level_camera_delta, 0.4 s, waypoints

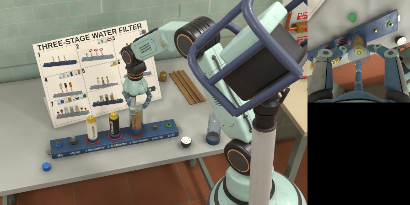R -63 1101 1247, -1 100 0, 77 0 -64, 48, tips 0 -31 146, 27 17 146, -29 16 146. Base. Camera 1266, 0 65 76, 100 -1 0

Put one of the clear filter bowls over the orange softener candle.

R500501501500497498505t500497500i503502500m497502500 B500500500
